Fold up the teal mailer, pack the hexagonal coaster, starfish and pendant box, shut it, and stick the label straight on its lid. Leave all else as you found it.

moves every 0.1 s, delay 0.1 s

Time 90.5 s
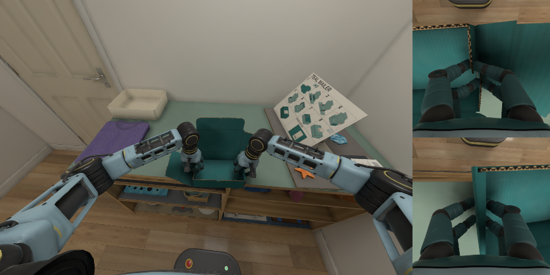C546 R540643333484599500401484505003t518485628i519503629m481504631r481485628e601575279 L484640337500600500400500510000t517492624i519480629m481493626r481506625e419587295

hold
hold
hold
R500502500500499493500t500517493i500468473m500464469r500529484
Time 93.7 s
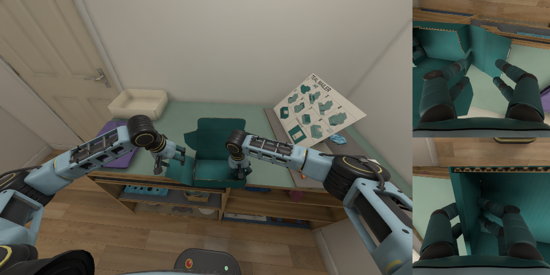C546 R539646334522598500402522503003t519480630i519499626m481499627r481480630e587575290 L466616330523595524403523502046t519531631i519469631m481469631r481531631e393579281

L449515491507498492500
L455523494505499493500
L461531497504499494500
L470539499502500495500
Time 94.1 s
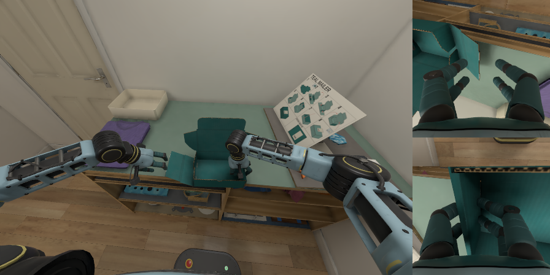C546 R539646335522598500402522503003t519480630i519499626m481499627r481480630e587575290 L449621328531590532405532502046t519531631i519469631m481469631r481531631e377564261

L480545500501500495500
L493544501500500493500
L508539500499500491500
L523526500499500486500
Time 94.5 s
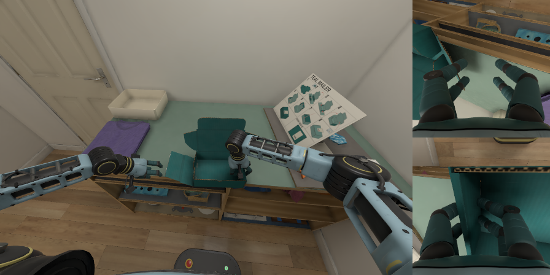C546 R539646335522598500402522503003t519480630i519499626m481499627r481480630e587575290 L443635328537587533408538503046t519531631i519469631m481469631r481531631e376559256

L535511501499500481500
L541496502499499477500
L543484505499500475500
L542479507499500475500
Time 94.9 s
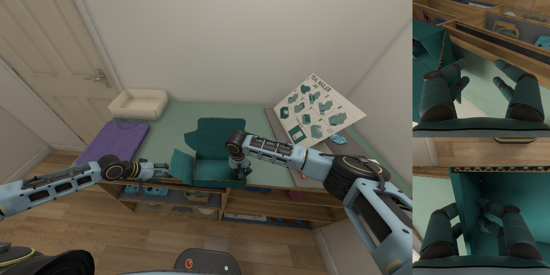C546 R539646334522598500402522503003t519480630i519499626m481499627r481480630e587575290 L454639328555577532418557502046t519531631i519469631m481469631r481531631e377566258

L539478509498501477500
L536481511498502480500
L535485512497504483500e512523512
L535489513496505486500
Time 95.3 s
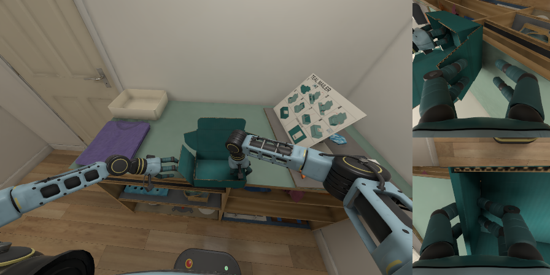C546 R539646335522598500402522503003t519480630i519499626m481499627r481480630e587575290 L467632330573562530435576502045t519531631i519469631m481469631r481531631e379572260

L535493514495506490500
L535497514494508496500
L534501513493509503500i500499500
R503510499499500501500 L533503511492510511500
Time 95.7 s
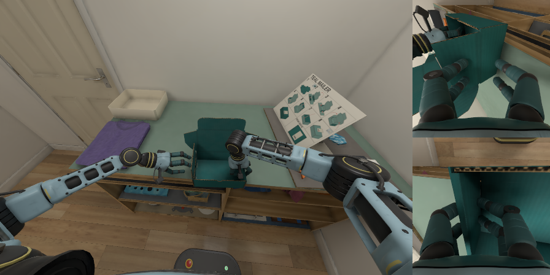C546 R539646335522598500402522503003t519480630i519499626m481499627r481480630e587575290 L478630335581555520444583502045t519531631i519470631m481469631r481531631e385581265

L530506508492510521500i500498501
L526508506492509530500
L521509504493507537500i500496501
L517511503494504542500i500496501
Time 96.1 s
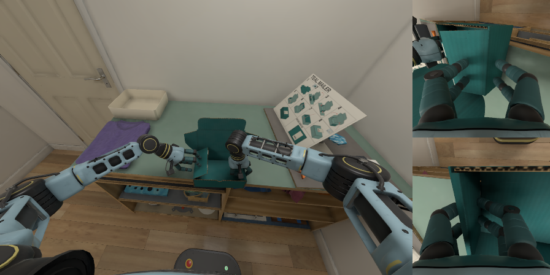C546 R540646334522598500402522503003t519480630i519499626m481499627r481480630e587575290 L487632336568573505427568502044t519531631i519470631m481469631r481531631e395585278

L513512502497503544500
L510515502499501545500
L507518501500500545500
L505516501501499538500m500499499
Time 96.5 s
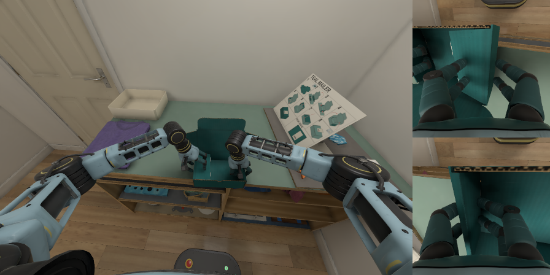C546 R539646334522598500402522503003t519480630i519499626m481499627r481480630e587575290 L490637337527596499404527503048t519531631i519467631m481470631r481531631e410583293

L503511501502499525500i500501500m500499500
Li500502500m500499500
hold
L499502500500500501500
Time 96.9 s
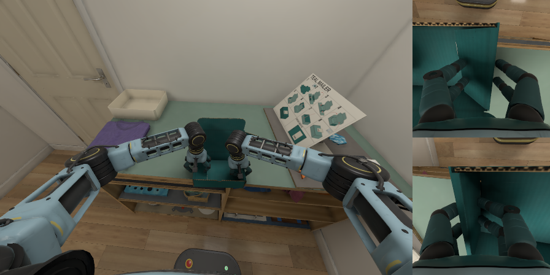C546 R539646334521598500402521503003t519480630i519499626m481499627r481480630e586575290 L490640337500600500400500503047t519531631i519468631m481469631r481531631e423581301

hold
Li500502499
L500502500500500501500t500496500i500501499r500495500
L499504501500500503500
L498506501500500504500t500496500
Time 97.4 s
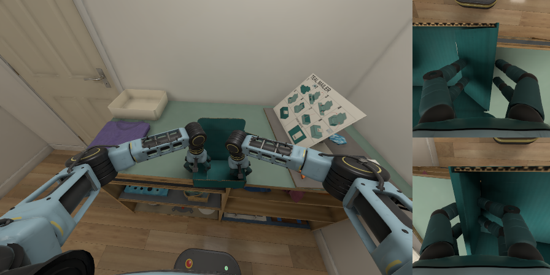C546 R539646334522598500402522503003t519480630i519499626m481499627r481480630e587575290 L490640337500600500400500503047t519531631i519468631m481469631r481530631e423581301

L497508501500500505500t500496500i500500501r500495500
L497509501500501506500t500496500r500495500
L497509501500501506500t500496500r500495500
L497508500500500506500t500496500r500495500
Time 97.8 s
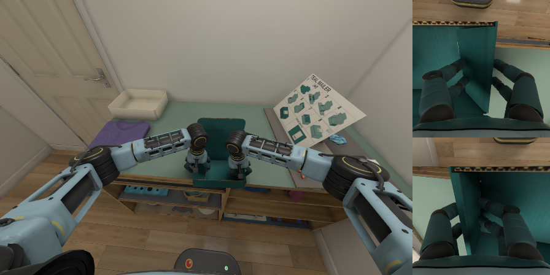C546 R539646334522598500402522503003t519480630i519499626m481499627r481480630e587575290 L489642337495600500400495503042t519525631i519467631m481468631r481524631e425581301

L497506500500500506500t500496500r500495500
L498505500500500505500t500496500i500501499r500495500
L498503500500500504500t500496500r500495500
L498502501500500504500t500496500r500495500
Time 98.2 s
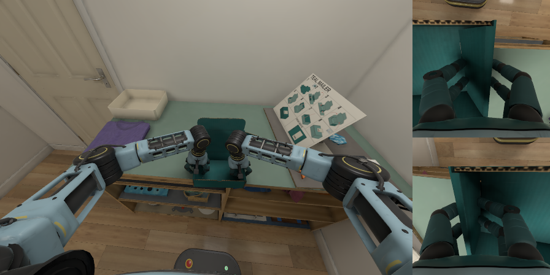C546 R539646334522598500402522503003t519480630i519499626m481499627r481480630e587575290 L488644337489599500401489504037t519521631i519467632m481468631r481519631e427581302

L498502501t500496500r500495500
L498502501500500503500t500496500i500500501r500495500
L498501500500500503500t500496500r500495500
L498501500500500503500t500496500r500495500
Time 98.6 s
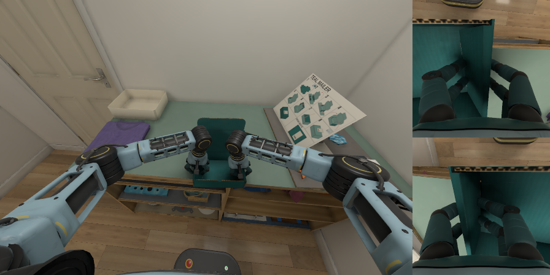C546 R539646334521598500402521503003t519480630i519499626m481499627r481480630e587575290 L487644337485599500401485504033t519516631i519467631m481468631r481513631e428581302

Lt500496500r500495500
Lt500496500i500501499m500501500r500495500
L500501500500500500500t500496500m500501500r500499500e499497502
L500501500500500498500t500496501m500501500r500501500
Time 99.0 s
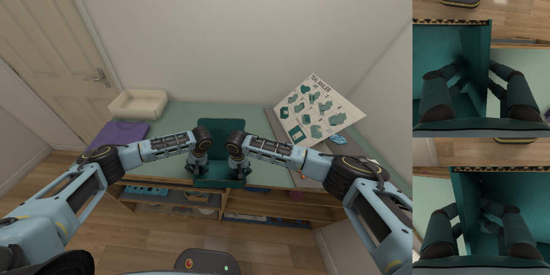C546 R539646334521598500402521503003t519480630i519499626m481499627r481480630e587575290 L486644337483599500402483504029t519511631i519466632m481467631r481509631e429581302

L500500501500500494500t500496500m500501500
L499500501500500491500i500500501
L498500501500500487500t500490495i500518497m500518497r500482492
L498499500499500485500t500480488i500536489m500536488r500468480
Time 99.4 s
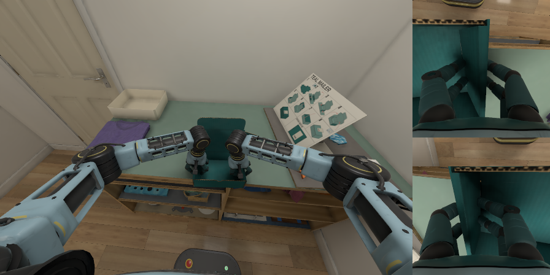C546 R539646334521598500402521503003t519480630i519499626m481499627r481480630e587575290 L486644337488599500401488504026t519508631i519466631m481467631r481510631e426580302

L498499500499500483500t500474481i500547477m500547477r500460468
L498499500499500484500t500476483i500542479m500543478r500463470
L502499500500500488500t500478485i500531483m500532482r500466472
Lt500479487m500531483
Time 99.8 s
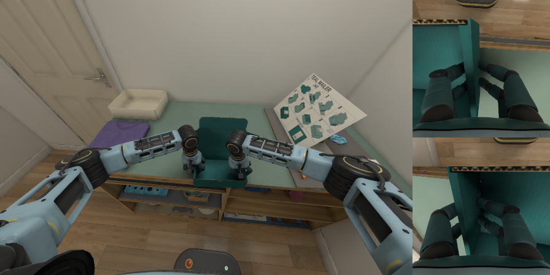C546 R540646334522598499402522503003t519479630i519499626m481499627r481479630e587575289 L485643337506600500400506504002t519500627i519482629m481482629r481500628e418581298

Lr500467473
Lm500532482
hold
hold
L504505500500500508500t500484490i500528486m500528485r500472479
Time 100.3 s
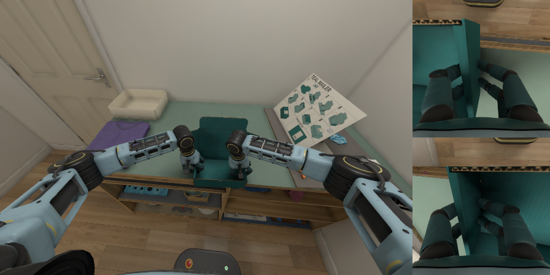C546 R540646334522598500402522503003t519479630i519499626m481499627r481479630e587575290 L485643337511599500401511503002t519499627i519481629m481481629r481500628e415582297

L505510500500500518500t500486492i500524489m500525488r500475483
L505513500500500525500t500488494i500521491m500522490r500477486
L505513500501501527500t500489494i500518492m500519492r500479487
L504514500501501521500t500488493r500478486
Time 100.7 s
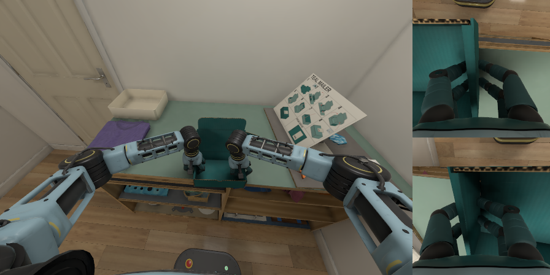C546 R540646334522598500402522503003t519479630i519499626m481499627r481479630e587575290 L485645338497600500400497503003t519500628i519481629m481481629r481500628e422582300

L502514500t500488493i500517493m500518493r500478486
Lt500488494i500516495m500516494r500479487
Lt500488494i500515495
Lm500515495r500479487
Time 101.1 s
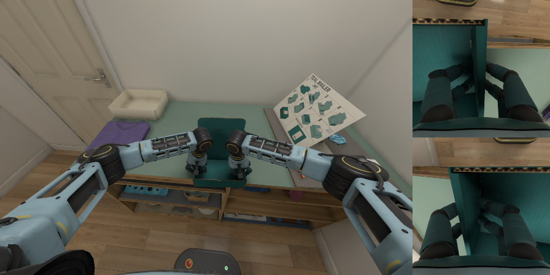C546 R539646335522598500402522503003t518479630i519499626m481499627r481479630e587575291 L485645338480598502402480504003t519501628i519482628m481482628r481502629e429581303

Lt500488494i500514496
R503508500 L502511500m500514496r500479488
R505504500 L504506501499500501500i500513496
R511501502500501503500 L510503504499500500500t500488494
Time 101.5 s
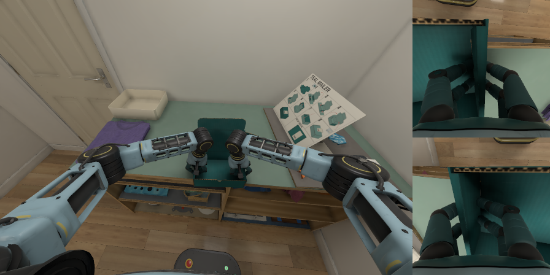C546 R539646335522598500402522503003t518479630i519499626m481499627r481479630e587575290 L486645338480598502402480504004t519502629i519482628m481482628r481502629e430581303

R519500504500501504500 L518501507499501498500
R527500507500501505500 L526501510499501497500
R533500509500502506500 L532501511499501496500
R535500510500502506500 L535501512500501495500
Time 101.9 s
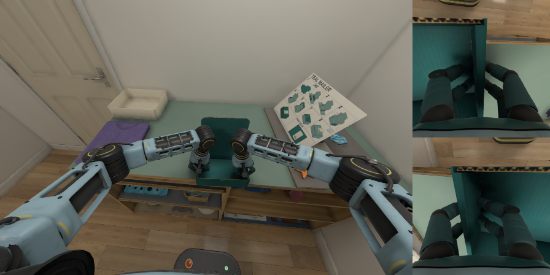C546 R544645335519598499402519503004t519480630i519499627m481499628r481480630e591574287 L490644339482598501402482505004t519502629i519481628m481482629r481502630e433580303

R536501510501502507500e522494488 L536501513500501495500
R536501510501502507500t500513496i500486491r500521492 L537501513500502494500
R537501511501502507500 L537500513500502494500t500489494i500515495m500516494r500481488
R537501511501502506500 L537500513500502494500
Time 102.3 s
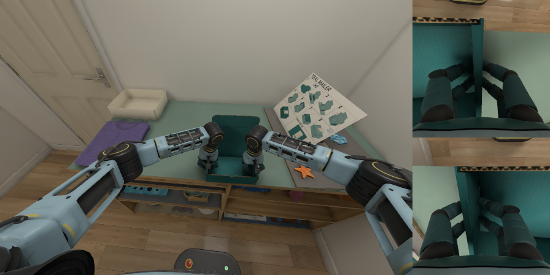C546 R555645338512599499401512506004t519480630i519500627m481500628r481480630e598572283 L500644343488599500401488506004t519501629i519481628m481481629r481501630e443580303

R537501511501502506500 L537500513500501494500
R536501511501501506500 L537500513500501494500
R536501511500502507500 L537500513500502494500
R530502509t500512496i500485491m500482488r500520492 L531500511500502495500
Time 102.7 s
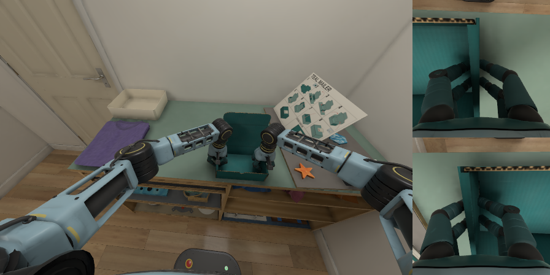C546 R567645342505600500400505508004t519480630i519500627m481500628r481480630e603571279 L512645348495600500400495508004t519501629i519481629m481481629r481501629e455578302

R518502505500501504500 L520499506501501496500
hold
R501502500501500501500
hold
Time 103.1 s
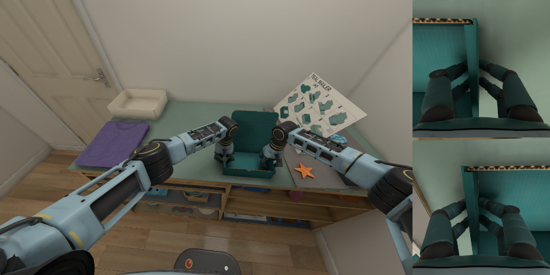C546 R574644345500600499400500509004t519480630i519500627m481500629r481480630e605571277 L520644351499600500400499509004t519501629i519481629m481481629r481501629e464576301

hold
R500501499t500509497i500488492m500485491r500515495 L502500498t500493496i500512495m500513495r500486492
R501501499t500503500i500496498m500495498r500505499 L503499498t500497499i500504499m500504499r500495498
R502500499t500499500i500501500m500501500r500499500 Lt500501500i500499500m500499500r500501500
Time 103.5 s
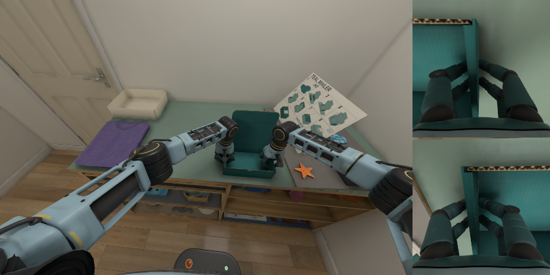C546 R575644345501600500400501509004t519480630i519500627m481500629r481480630e605571277 L520644351500600500400500509004t519501629i519481629m481481629r481501629e464576301

R502500499t500497500i500503500m500503500r500497500 L503498498t500503500i500497500m500497500r500503500
R503500498t500495500i500505500m500505500r500495500 L503498498t500505500i500495500m500495500r500505500
R503497498t500482500i500531502m500533500r500482500 L502495498t500522501i500484501m500485501r500523500
R502486498t500470500i500542503m500543501r500470500 L500485497t500522501i500487501m500487501r500524500
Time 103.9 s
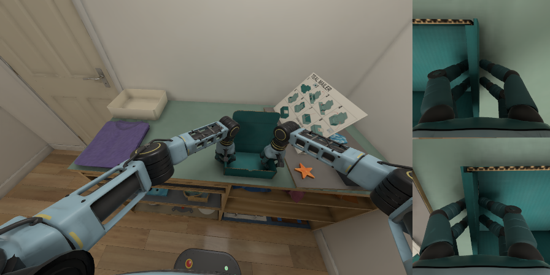C546 R576645345500600500400500509010t519477630i519503628m481503629r481477630e606571276 L521644351500600500400500509010t519504629i519478629m481478629r481504630e465576300

R500473497t500463501i500549503m500549502r500462501 L498472496t500516501i500492501m500493501r500518500
R500459495t500472501i500539501m500538501r500469501 L496458494i500501501m500501501r500507501e486486511
R503452493500501500500t500487500m500524500r500484500 L493450492i500506501m500506501r500501501e480483512
R513453489499504500500i500513499m500512499r500495499 L483451486i500508500m500507500
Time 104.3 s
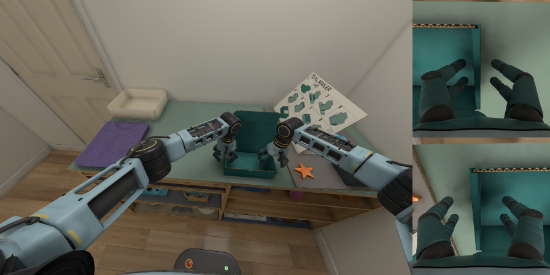C546 R576638344500600500400500509093t519440632i519549632m481550632r481442632e608568275 L521637350500600501400500509041t519525631i519467630m481468631r481525630e461574302

R525459485499507500500 L471456481i500506500
R541470480499511500500m500502499 L456466475
R553480477500514500500 L444475471m500502500
R563488474499516500500e523487466 L436482468
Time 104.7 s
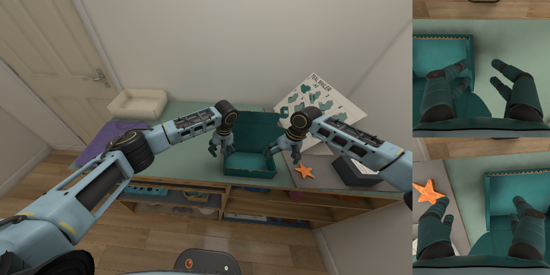C546 R583624340500600500401500516108t519438631i519562632m481562632r481438631e614563269 L514622345500600501400500509034t519525631i519474631m481474631r481525631e447571306

R567492473499517500500 L432485466498500501500
R569493473499518500500 L431486465
R569494473500518499500 L430487465e433497479
R569494473500518499500 L430487465e434493474
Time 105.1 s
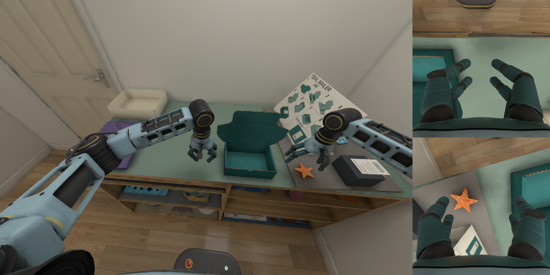C546 R605621332499600500406499534108t519438631i519562631m481562631r481438631e622559257 L493616335501600502400500509034t519525631i519475631m481475631r481525631e424574303

R569494473500518499500 L430487465
R569494473500517499500 L430487465
R569493473500518499500 L434487467
R569493473500518499500 L452491476
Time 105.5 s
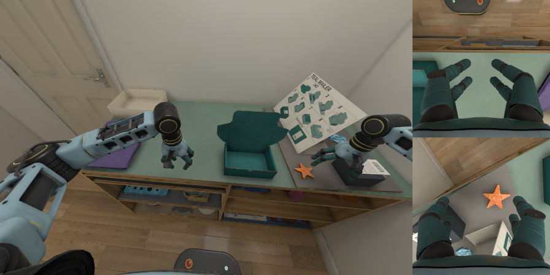C546 R629619323499600500415499553108t519438631i519562631m481562631r481438631e625556247 L471612324501600502400500509034t519525631i519475631m481475631r481525631e401571293

R569494473500518499500
R569494473500518499500 L491499495
R566495475500516499500
R547496481500512499500
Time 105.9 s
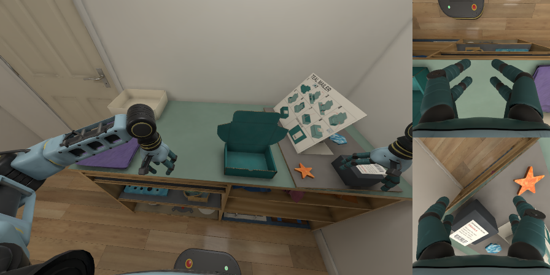C546 R652617315499600500428499569109t519438631i519562631m481562631r481437631e627556243 L459609318500600501400500509034t519525631i519475631m481475631r481525631e391568285

hold
hold
hold
L498500499
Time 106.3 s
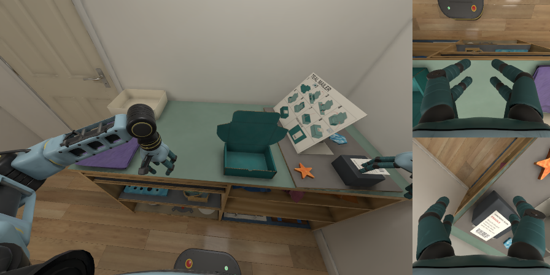C546 R664616310499600500435499576109t519438631i519562631m481562631r481437631e626555243 L459609318500600500400500509034t519525631i519475631m481475631r481525631e391568285

R499500500
hold
hold
hold
